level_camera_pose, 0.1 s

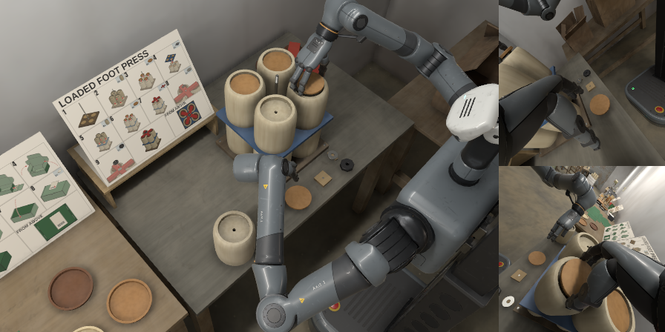R 178 1060 964, -1 100 -1, -74 -2 -68, 79, tips 18 0 124, 28 96 125, 6 96 124, -14 43 57. L 91 1219 701, 1 100 0, -73 0 -68, 95, tips 17 9 123, 29 -102 125, 6 -103 125, -13 -40 66. Base. Camera 1399, 0 84 53, 100 0 0
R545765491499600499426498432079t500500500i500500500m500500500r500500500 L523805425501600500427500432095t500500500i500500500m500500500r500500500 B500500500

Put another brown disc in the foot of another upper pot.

R545765491499600499426499432064t500509501i500496501m500495500 L528814429501600500427500432095t500499500m500501500
